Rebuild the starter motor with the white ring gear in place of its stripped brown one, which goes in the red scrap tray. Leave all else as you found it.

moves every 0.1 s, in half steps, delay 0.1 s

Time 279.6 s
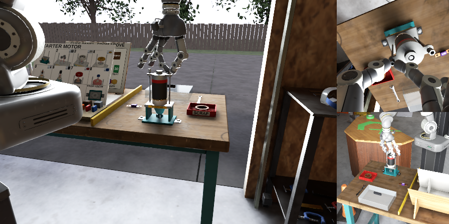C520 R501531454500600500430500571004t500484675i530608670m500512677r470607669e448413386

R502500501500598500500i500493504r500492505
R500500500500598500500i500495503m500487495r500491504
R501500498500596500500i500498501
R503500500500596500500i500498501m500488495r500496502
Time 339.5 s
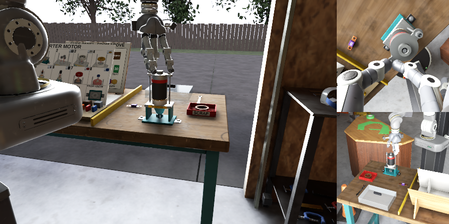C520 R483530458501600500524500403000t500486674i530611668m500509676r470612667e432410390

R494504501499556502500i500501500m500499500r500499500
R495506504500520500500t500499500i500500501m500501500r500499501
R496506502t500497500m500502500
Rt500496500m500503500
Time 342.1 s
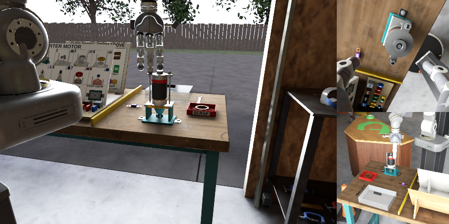C520 R483528458501600500518500402115t500426676i530625657m500565678r470625657e431410389

R500492500499468502500t500508500m500488500
R500490500499468502500t500509500m500488500
R500492500500468500500t500509500m500488498
R500494500500468500500t500509500m500488492
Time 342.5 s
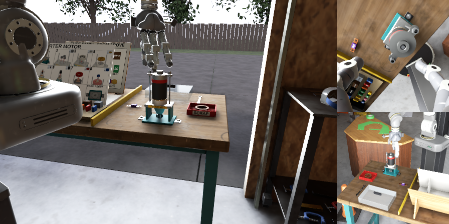C520 R483527458500600500539500408094t500434676i530625657m500551678r470625657e431410389

R500498500500468500500t500510500m500488487
R500504500500470500500t500510500m500488485
R501510498500474500500t500510500m500489490
R501518498500482500500t500509498m500490495
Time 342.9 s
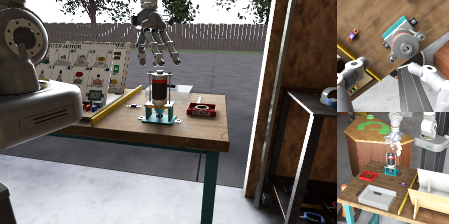C520 R483527458500600500560500420066t500445676i530625657m500534663r470625657e431410389

R500520500500490500500t500511491m500491498
R500520500500496500500t500512486
R498516499t500512484m500495500
R500512500t500511489m500496500
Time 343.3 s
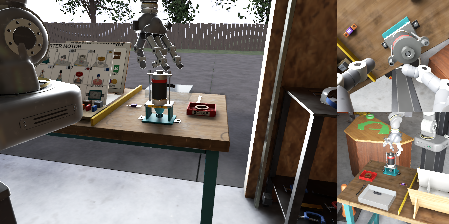C520 R483531458500600500566500425042t500459666i530625657m500525660r470625657e432410391

R500510500t500509494
R500508500t500507499
R500506500t500505501
R500504500t500506501
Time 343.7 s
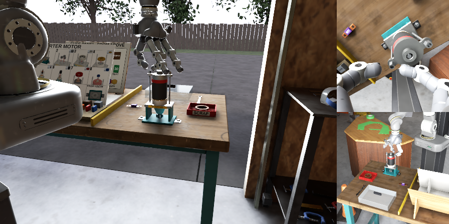C520 R483533458500600500566500425028t500470657i530625657m500522660r470625657e433411391

R500506500t500503500i500499501m500498499
R500506500t500504498i500495504m500494497r500497502
R500506500t500500499i500500501m500499500r500499500
R500506500t500502499i500498501m500498499r500499501
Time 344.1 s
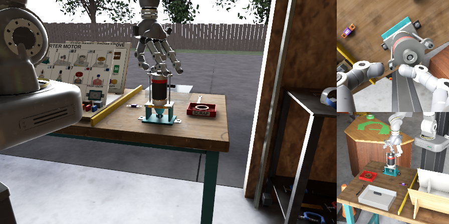C520 R483535458500600500566500425020t500474657i530622659m500518658r470622659e433411392

Rt500502501i500503498m500504502r500503498
Rm500503501
hold
hold
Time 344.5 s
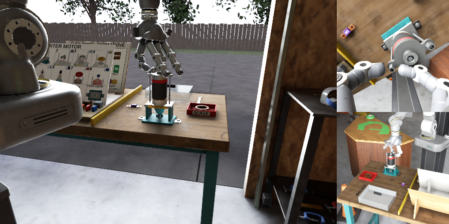C520 R483535458500600500566500424022t500476658i530625657m500521660r470624657e433411392

Rt500505500m500495500
Rt500505500m500495500
Rt500505500m500495500
Rt500504500m500495500
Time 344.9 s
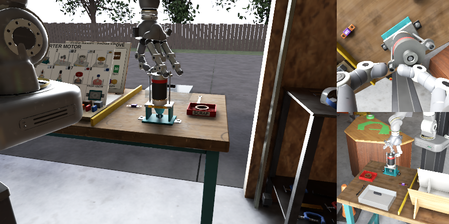C520 R483535458500600500566500424012t500481658i530624658m500516660r470624658e433411392

Rt500503500m500495500
Rt500503500m500495500
Rt500504500m500495500
Rt500501498m500497498
Rt500506496i500497502m500489493r500497502
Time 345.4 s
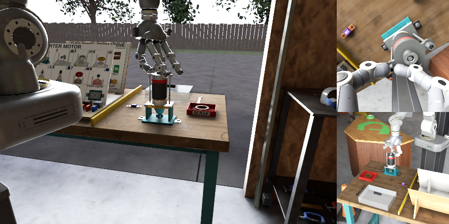C520 R483535458500600500566500424005t500483658i530624658m500512660r470624658e433411392

Rt500511492i500493506m500482487r500493506
R500500500500510500500t500512492i500491508m500480487r500491507
R498500499500532500500t500513493i500493506m500480487r500493505
R498500499500548500500i500494504m500479487r500495504
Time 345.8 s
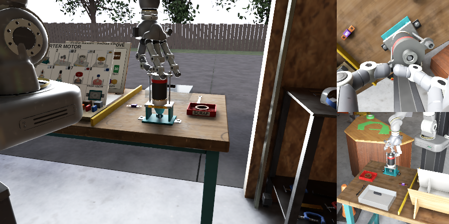C520 R483535458500600500557500418003t500484657i530614666m500511659r470611668e433411392

R497500500500552500500i500495504r500498501
R499500502500554500500
R499502502500554500500
R499502502500552500500i500499500r500495503
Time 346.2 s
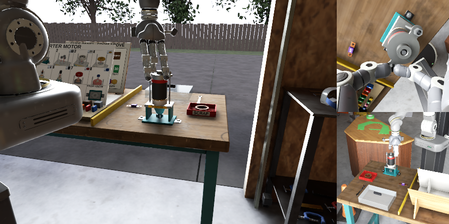C520 R483535457500600500514500401003t500485657i530609670m500511660r470608670e433411393

R499502502500552500500r500493504
R499502502500554500500i500497501
R499502502500554500500i500494503r500496502
R498502503500552500500i500493504r500496502
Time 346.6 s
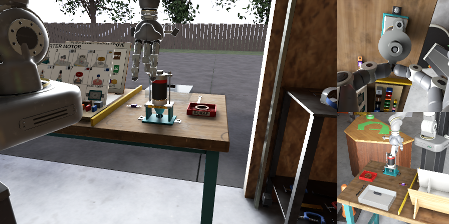C520 R482535457500600500473500404003t500485657i530603672m500511660r470601674e432411393

R498502503500552500500i500493504
R498502503500540500500
R499502504500518500500i500497501r500497501
hold
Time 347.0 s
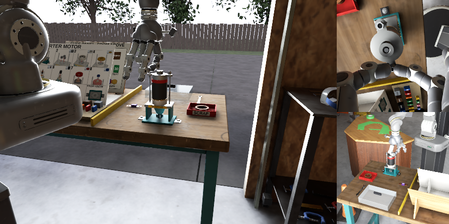C520 R482535457500600500452500413003t500485657i530597675m500511660r470597675e431411393

Ri500498501r500498501
Ri500497501m500478486r500498501
Rt500506497i500499500m500488494r500499500
Rt500500501i500501499m500499500r500501500
Rt500498500i500502499m500501500
Rt500497500m500503500
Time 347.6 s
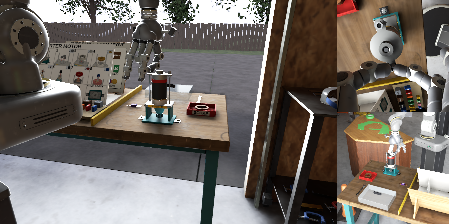C520 R482535457500600500452500413005t500485657i530596675m500513660r470597676e431411393

R499502502t500495500m500503500
Rt500492500i500508496m500508500r500507496
Rt500494500i500518490m500509500r500517489
Ri500520488m500506500r500519487
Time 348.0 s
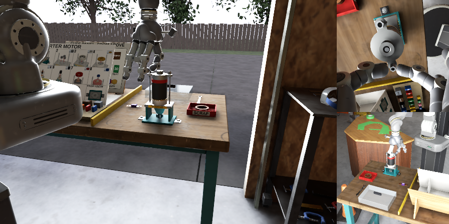C520 R482535458500600500452500412020t500477657i530609669m500521660r470608669e431411393

Ri500516489m500502500r500516489
Ri500511491r500512491
Rt500499501i500507494r500508494
Ri500505496
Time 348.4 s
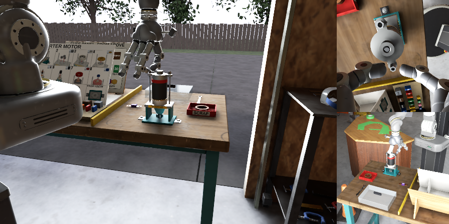C520 R482535458500600500452500412022t500476657i530622659m500522660r470622659e431411393

Rr500502498
hold
Rr500501499
Rr500504497
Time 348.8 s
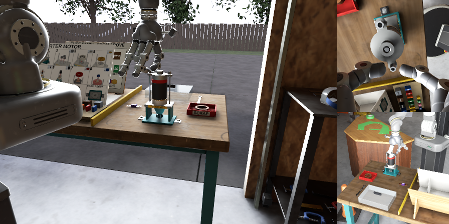C520 R482535458500600500452500412023t500476658i530625657m500522660r470622660e431411393

hold
R500492500t500492500m500508500r500502498
R500480500t500485503m500517506
R500466500t500485505m500515506
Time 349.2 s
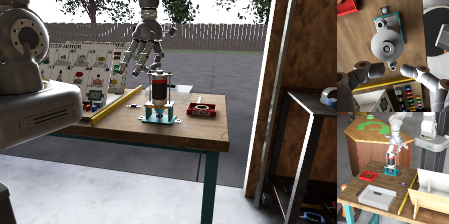C520 R482532458500600500452500412042t500467660i530625657m500533663r470625656e431411392

R500450500
R500436500t500495503
R500428500
R500432500t500499501
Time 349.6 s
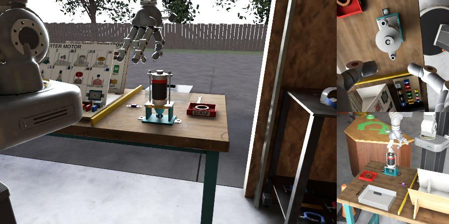C520 R482520458500600500452500412055t500460664i530625657m500538666r470625657e428409386

R502446501
R502464501
R500484500
hold
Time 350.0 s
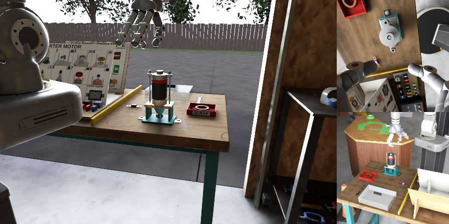C520 R482511458500600500452500412055t500460664i530625657m500538666r470625657e427408383

hold
hold
hold
hold
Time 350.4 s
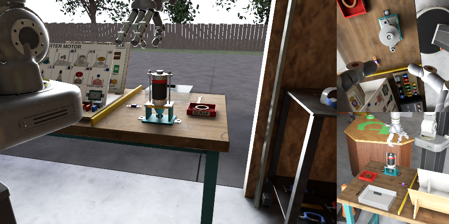C520 R482511458500600500452500412055t500460664i530625657m500538666r470625657e427408383

hold
hold
hold
